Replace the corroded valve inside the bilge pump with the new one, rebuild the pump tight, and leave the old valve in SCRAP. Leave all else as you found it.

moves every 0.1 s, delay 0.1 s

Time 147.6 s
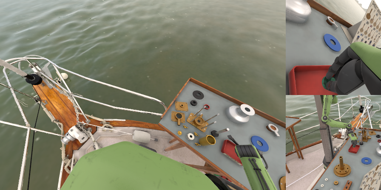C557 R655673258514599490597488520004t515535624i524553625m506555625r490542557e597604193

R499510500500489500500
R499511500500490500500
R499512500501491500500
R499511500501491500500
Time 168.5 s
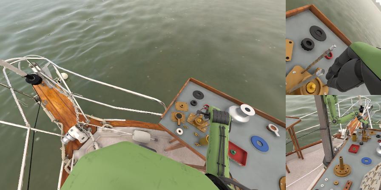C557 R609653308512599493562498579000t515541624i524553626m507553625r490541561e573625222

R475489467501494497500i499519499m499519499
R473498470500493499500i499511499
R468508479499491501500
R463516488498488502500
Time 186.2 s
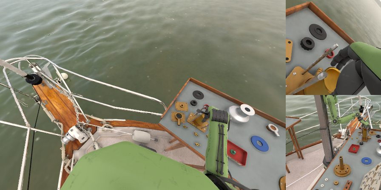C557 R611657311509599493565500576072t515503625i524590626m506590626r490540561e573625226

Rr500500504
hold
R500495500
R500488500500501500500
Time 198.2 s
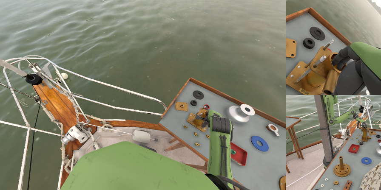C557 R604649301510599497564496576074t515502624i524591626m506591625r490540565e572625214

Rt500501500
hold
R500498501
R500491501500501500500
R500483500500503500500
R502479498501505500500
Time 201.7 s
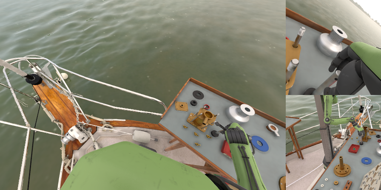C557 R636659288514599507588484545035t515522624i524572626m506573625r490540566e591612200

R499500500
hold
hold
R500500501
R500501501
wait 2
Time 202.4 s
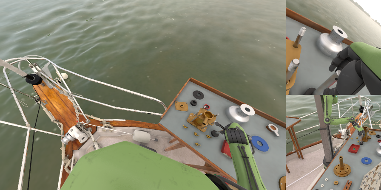C557 R636659288514599507588485545038t515520624i524574625m506574625r490540566e591612200

hold
Rt500504500i500495500m500496500
hold
Ri500495500m500496500
Rt500503500i500495500m500496500
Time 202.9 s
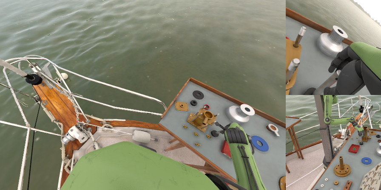C557 R636659288514599507588485545031t515524624i524570625m506571625r490540566e591612200

Rt500503500i500495500m500496500
Ri500495500m500496500
Rt500503500i500495500m500496500
Rt500503500i500495500m500496500
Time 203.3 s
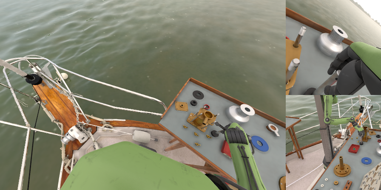C557 R636659288514599507588485545023t515526624i524564625m506566625r490540566e591612200

Rt500503500i500495500m500496500
Rt499503500i500495500m500496500
Rt499504500i500495500m500496500
Ri500494500m500496501
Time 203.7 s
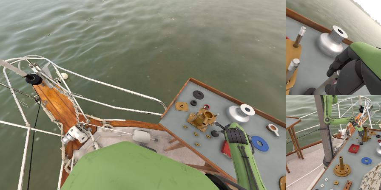C557 R636659288514599507588485545015t515530624i524558626m506561625r490540566e591612200

Rt500504500i500494499m500496500
Rt500499500i500499499m500495500
Rt501500500i499498499m500499499
Rt501505499i499497499m500498499
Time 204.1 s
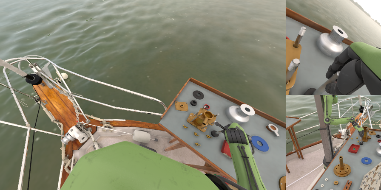C557 R636659288514599507588485545010t515531624i524554625m506557626r490540566e591612200

R500500500t501511497i499495499m500498498r500500497
Rt501509498i499496499m500498499
R500496500500501500500i499495499m500497499r500500497
R500488500500503500500r500500497
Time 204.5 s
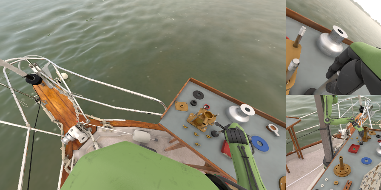C557 R636659288514599507588485545008t515533624i524554626m506558625r490540563e591612200

R498478502500505499500t500507498r500500497
R496468505500506499500m500496498
R493460508499506499500t500508498r500500497
R490453511499506499500t501509497m500495498
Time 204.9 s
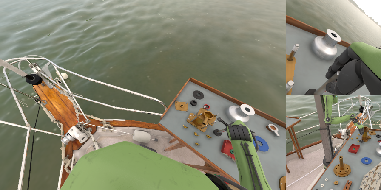C557 R635649289515599506591484539008t515532624i524553626m506558625r490540560e593611202

R488450513499504499500t501510497i499495498r500501498
R487449513499502499500r500501498
R486449513499500499500
R485450514499497499500r500501499
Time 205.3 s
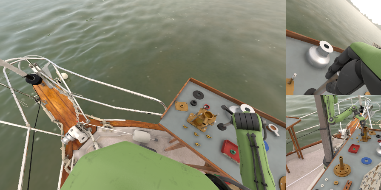C557 R630627294517598504592482534007t515533624i524553626m507558625r490541557e596612213

R482455516499494499500
R478463518500492500500
R474472521501490502500r499501499
R471482524502488503500
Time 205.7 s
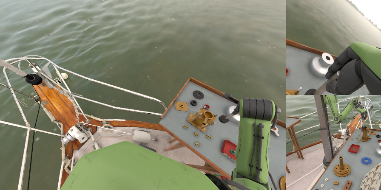C557 R622610301517598505589482543007t515533624i524552626m507558625r490542557e595612228

R474492522502488502500
R480500516501490502500
R488508510500493501500
R494513505500495500500
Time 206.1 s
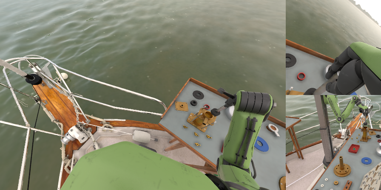C557 R612607310513599509581484556007t515533624i524552626m507558625r489542556e589616239

R498512502500497500500
hold
R499501500
hold
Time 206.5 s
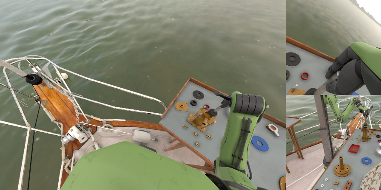C557 R611611311513599510579484559007t515533624i524552626m507558625r489542556e586618238

hold
R499508500499498500500
R499516501499497500500
R499517500500497500500
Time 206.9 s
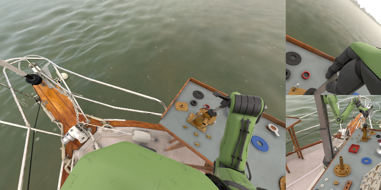C557 R611614311513599509578485560007t515533624i524552626m507558625r489542556e585618237

R499513500
R499511500500499500500
R499512500500498500500
R500517500500498500500
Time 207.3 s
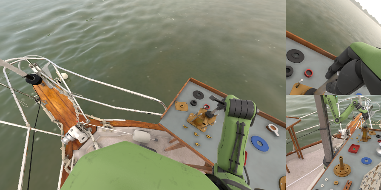C557 R611619311512599509577485562007t515533624i524552626m507558625r489542556e583620232

R500522500500497500500
R499528500500496500500
R499533500500496500500
R499533500501496500500
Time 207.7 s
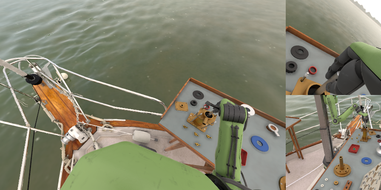C557 R611630311512599510574485566007t515533624i524552626m507558625r489542556e581622226

R500530500501496500500
R500523500500497500500
R499516500500498500500
R499508500
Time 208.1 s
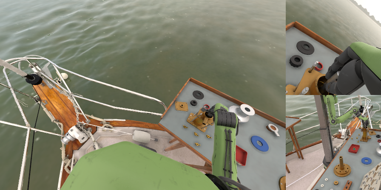C557 R611642311511599511570484570007t515533624i524552626m507558625r489542556e577624220

hold
hold
hold
hold
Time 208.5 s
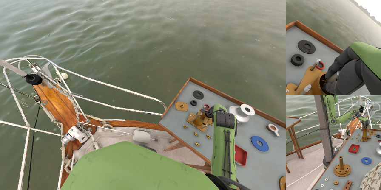C557 R611643311511599511570484570007t515533624i524552626m507558625r489542556e576624219

Rt501505499i499498499m500497499
Rt499500500i500499500m500499500
Rt500498500i500502500m500502500
Rt500497500i500503500m500503500
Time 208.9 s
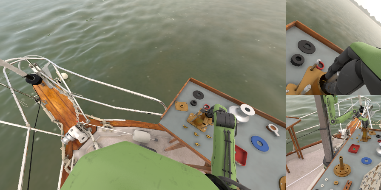C557 R611643311511599511570484570008t515532624i524553626m507558626r489542556e576624219

Rt500497500i500504500m500504500
Rt500493500i500512500m500508500r500499502
Rt500485500i500518500m500515500r500499505
Rt501485500i500520500m500517500r501497506
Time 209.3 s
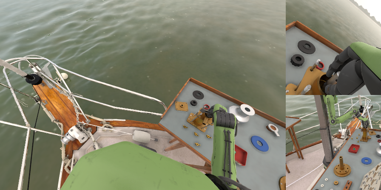C557 R611643311511599511570484570021t514526624i525561626m507565626r489542557e577624219

Rt501491500i499515500r501498506
Rr501499505
Rr500501504
hold
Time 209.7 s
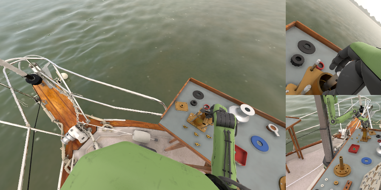C557 R611643311511599511570484570049t515515624i524579626m507579626r490540564e577624219

hold
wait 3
R500495500
R500487500500501500500
R500478500500503500500
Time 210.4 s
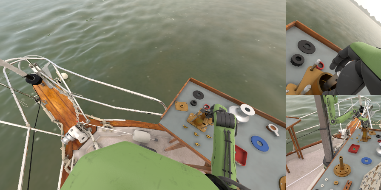C557 R611642311512599511570484570050t515515624i524579626m507580626r490541566e577624219

R500473500500504500500
R498475503499501500500
R495482508499497499500
R490494515499494500500
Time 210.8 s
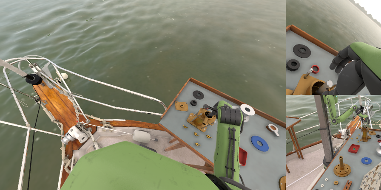C557 R610632311512599510572484567050t515515624i524579626m507580626r490541566e579623224

R484506522498492502500
R480517529498490503500
R478527534498488504500
R478534534497488504500
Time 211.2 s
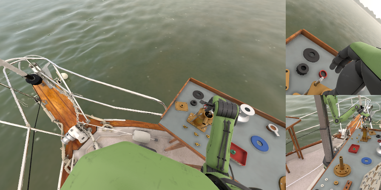C557 R605634320509599509564487575050t515515624i524579626m507580626r490541566e572625234

R479538533497489503500
R481541531497490503500
R481543530497490502500
R482541528497491502500
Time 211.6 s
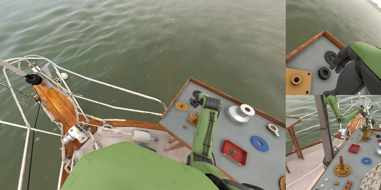C557 R596650334503600505551494586050t515515624i524579626m507580626r490541566e562626244

R483537525497492501500
R486530520498493501500
R490522514499495500500
R495512509500497500500
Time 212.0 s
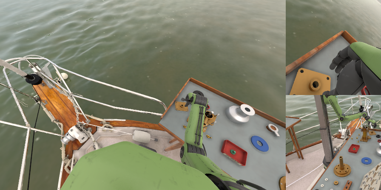C557 R589666344500600500540500592049t515515624i524579626m507580626r490541566e557625252

R497505503
hold
hold
R500500500
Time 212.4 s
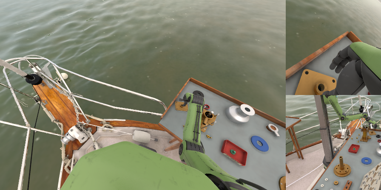C557 R587669347500600500538500593049t515515624i524579626m507580626r490541566e556624254

R500506500
R501515500
R501523500
R501528500
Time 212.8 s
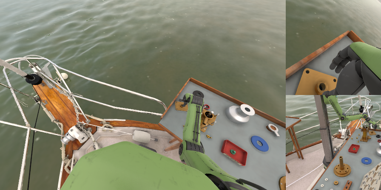C557 R587672347500600500538500593049t515515624i524579626m507580626r490541566e556624254

R501526500
R500520500
R500512500
R500505500
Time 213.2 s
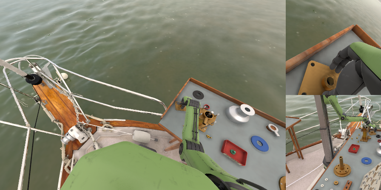C557 R588683347500600500538500593049t515515624i524579626m507580626r490541566e556624255

hold
hold
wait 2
Rt500506500i500495500m500494500
hold
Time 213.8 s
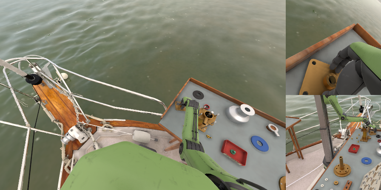C557 R588684347500600500538500593049t515515624i524579626m507579626r490541566e556624255

Ri500494500m500494500
Rt500504500i500494500m500494500
Rt500504500i500494500m500494500
Ri500494500m500494500
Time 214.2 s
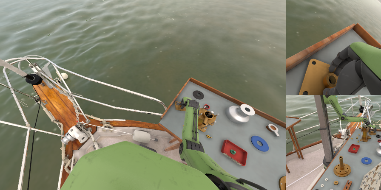C557 R588684347500600500538500593035t515521624i524572626m507571626r490541566e556624255

Rt500504500i500494500m500494500
Rt500504500i500494500m500494500
Rt500504500i500494500m500494500
Rt499505500i500498499m500499499
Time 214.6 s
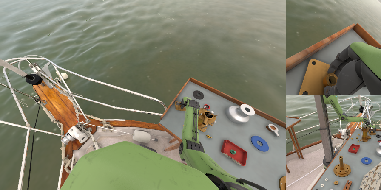C557 R588684347500600500538500593025t516525625i524565626m507565626r490541566e556624255

Rt500511497i499494498m499493497r500500499
Rt502523493i498489496m499488494r500500497
Rt503531488i498483494m499483492
Rt503529489r500500497
R500495500t503530488i497483494m499483493r500500497
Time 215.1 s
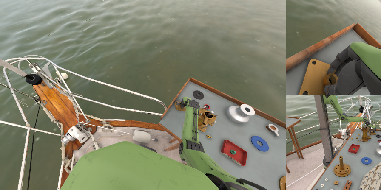C557 R588684347500600500538500593021t515528624i524564625m506564625r490541563e556624255

R500487500
R502475501500501500500t503527490i497485495m500485494r500500497
R505463501500502500500t503530488i497483494m500484493r500501497
R509453500500503500500
